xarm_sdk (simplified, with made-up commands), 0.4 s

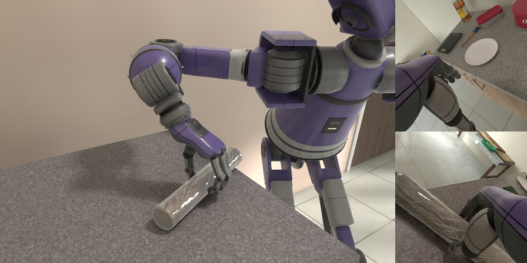R 308 -408 28, 0 0 -100, 51 86 0, 42, tips 16 17 124, 21 75 126, 4 74 125, -13 72 122. L 586 -7 238, 0 0 -100, -100 0 0, 96, tips 15 12 123, 21 -106 124, 4 -106 125, -13 -107 122. Camera 891 -483 406, -91 9 -41, 9 100 2
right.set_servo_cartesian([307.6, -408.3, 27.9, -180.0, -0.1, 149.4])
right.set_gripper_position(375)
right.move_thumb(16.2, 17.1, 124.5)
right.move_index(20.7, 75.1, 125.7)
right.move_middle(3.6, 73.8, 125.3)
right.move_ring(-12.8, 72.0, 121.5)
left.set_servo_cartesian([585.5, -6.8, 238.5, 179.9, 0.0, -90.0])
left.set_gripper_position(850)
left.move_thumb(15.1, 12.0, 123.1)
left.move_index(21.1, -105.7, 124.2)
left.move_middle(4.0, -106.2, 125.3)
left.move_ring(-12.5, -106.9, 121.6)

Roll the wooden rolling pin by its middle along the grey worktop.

right.set_servo_cartesian([294.2, -425.6, 26.5, -179.9, 0.0, 149.7])
right.set_gripper_position(438)
right.move_thumb(16.4, 12.4, 124.5)
right.move_index(21.1, 80.3, 125.8)
right.move_middle(3.6, 79.4, 125.3)
right.move_ring(-12.8, 78.4, 121.6)
left.set_servo_cartesian([585.2, -6.7, 238.7, 180.0, 0.0, -90.0])
